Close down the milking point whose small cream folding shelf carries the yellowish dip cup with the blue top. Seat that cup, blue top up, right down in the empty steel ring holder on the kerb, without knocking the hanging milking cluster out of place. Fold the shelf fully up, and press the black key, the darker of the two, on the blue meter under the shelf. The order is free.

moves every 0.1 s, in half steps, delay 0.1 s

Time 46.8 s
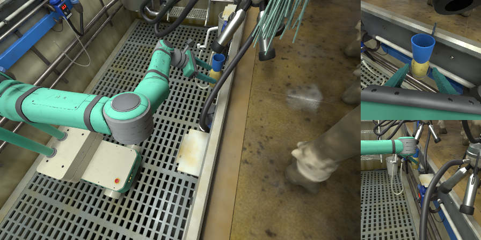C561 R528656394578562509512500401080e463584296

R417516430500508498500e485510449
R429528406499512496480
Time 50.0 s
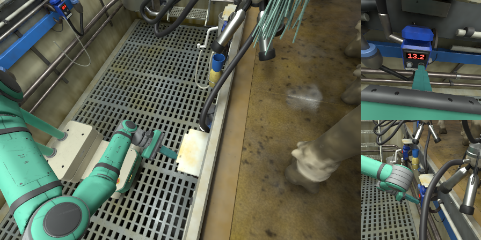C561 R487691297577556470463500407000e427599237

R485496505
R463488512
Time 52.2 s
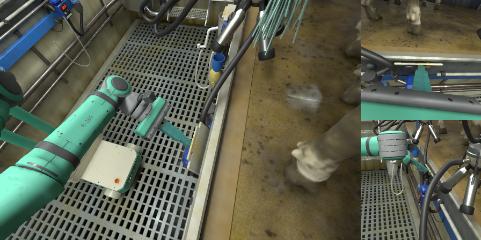C561 R500629293573559464456500410000e418559232

R530480489
R526484490500500500500
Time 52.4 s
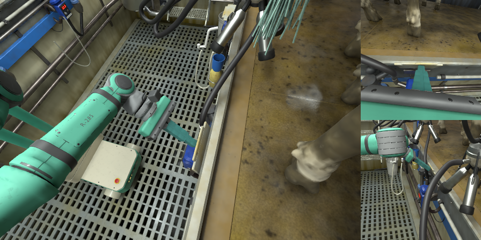C561 R504627292572559464456500410000e417556232

R524488492
R519490493
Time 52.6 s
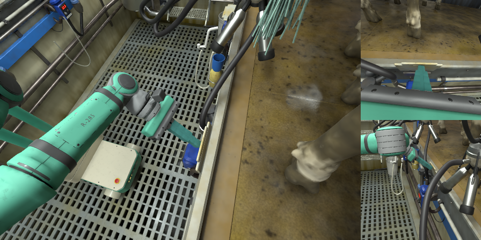C561 R506625291572560465456500410000e417555232

R513494494
hold
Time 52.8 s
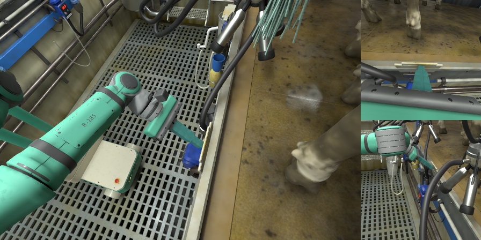C561 R507625291571560465456499410000e417554232

hold
R489492502499500496512
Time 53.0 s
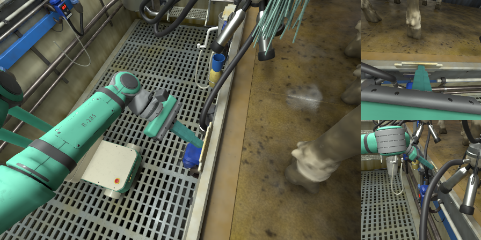C561 R507625291571560465456499410000e416554232

R468488510500500498540
R442488518502502502540
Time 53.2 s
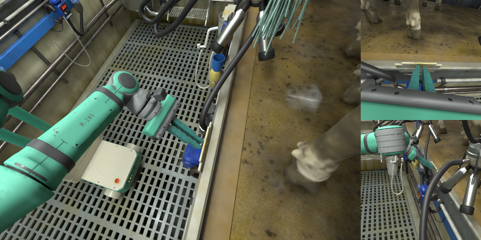C561 R506624291572560465456500410024e416554232

R431486522505502507540
R429482524506504513540
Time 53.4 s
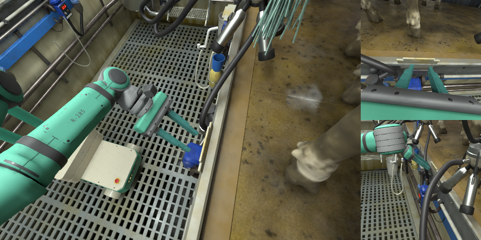C561 R499622294571561465455500410063e415553232

R431480522505504515540
R446484519506504513539e489472504
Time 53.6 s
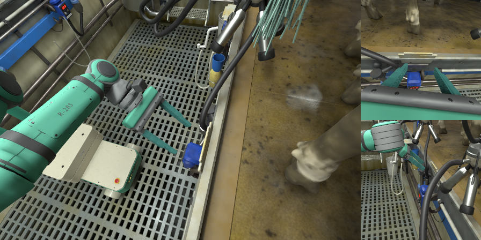C561 R491620296567565465454500411103e413550232

R461488511505504509500
R481494507503502507500
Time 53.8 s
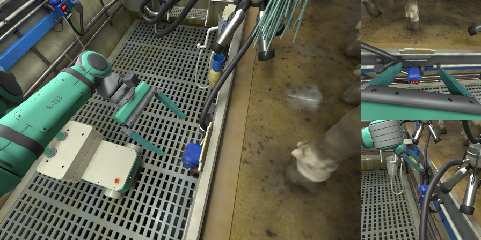C561 R485618298564569466453500412128e412547232

hold
hold
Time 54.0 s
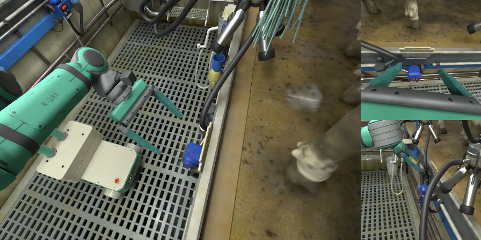C561 R484618299563570466453500412128e412546232

hold
hold
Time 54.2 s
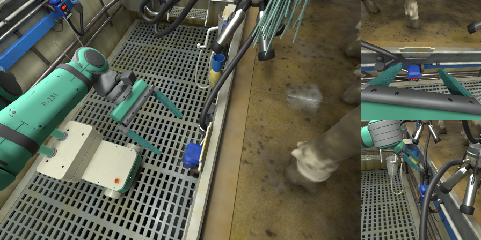C561 R484618299563570466453500412128e412546232

hold
hold
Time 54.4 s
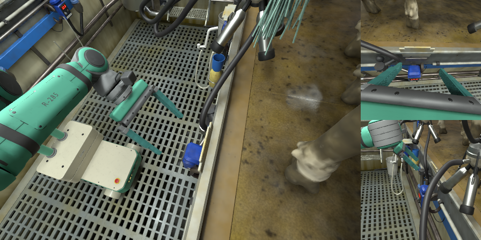C561 R484618299563570466453500412128e412546232

hold
hold
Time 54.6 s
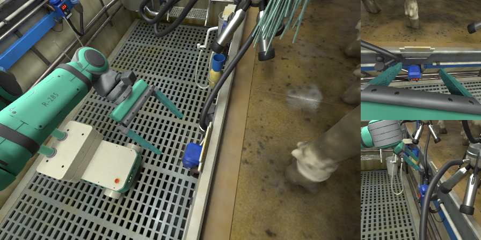C561 R484618299563570466453500412128e412546232

hold
hold
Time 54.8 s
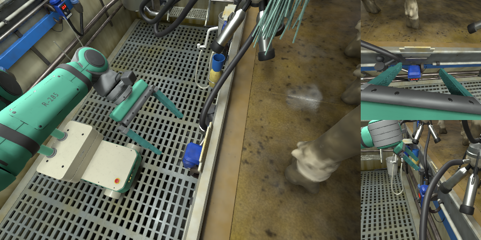C561 R484618299563570466453500412128e412546232

hold
hold
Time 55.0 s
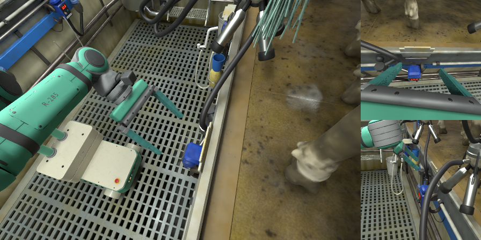C561 R484618299563570466453500412128e412546232

hold
hold
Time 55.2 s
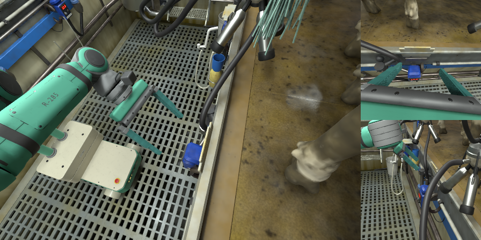C561 R484618299563570466453500412128e412546232

hold
hold
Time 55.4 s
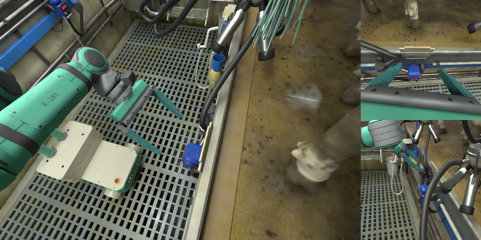C561 R484618299563570466453500412128e412546232

done
